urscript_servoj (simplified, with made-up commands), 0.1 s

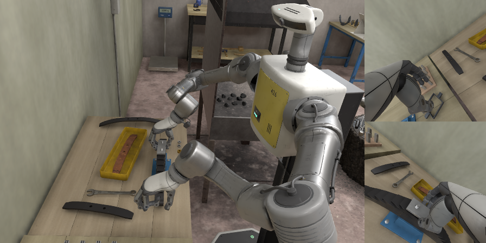R joints 26 57 -36 134 -151 92 -110, 466 -227 146, 0 0 -100, 99 -16 0, 31, tips 15 26 134, 25 74 135, 6 73 135, -12 73 131. L joints 73 72 -95 139 30 -63 92, 542 195 233, 0 0 -100, -98 18 0, 50, tips 13 -17 134, 26 -84 135, 7 -84 135, -11 -44 72. Torso joints 814. Base. Camera 623 850 939, -19 -83 -52, -98 19 5
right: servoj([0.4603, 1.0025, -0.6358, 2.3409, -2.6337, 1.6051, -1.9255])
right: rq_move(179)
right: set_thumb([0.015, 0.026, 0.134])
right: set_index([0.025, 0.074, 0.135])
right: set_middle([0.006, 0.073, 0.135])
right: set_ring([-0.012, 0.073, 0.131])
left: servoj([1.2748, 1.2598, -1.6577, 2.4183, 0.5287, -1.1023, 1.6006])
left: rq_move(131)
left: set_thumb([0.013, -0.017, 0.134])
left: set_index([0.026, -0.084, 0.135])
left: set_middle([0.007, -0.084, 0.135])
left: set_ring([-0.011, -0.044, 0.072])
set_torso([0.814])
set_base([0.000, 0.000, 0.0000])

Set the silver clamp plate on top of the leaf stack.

right: servoj([0.4550, 1.0021, -0.6412, 2.3358, -2.6417, 1.5965, -1.9251])
right: rq_move(215)
right: set_thumb([0.016, 0.069, 0.116])
right: set_index([0.022, 0.049, 0.127])
right: set_middle([0.006, 0.060, 0.131])
right: set_ring([-0.011, 0.066, 0.129])
left: set_middle([0.007, -0.085, 0.135])
set_base([0.000, 0.000, 0.0001])
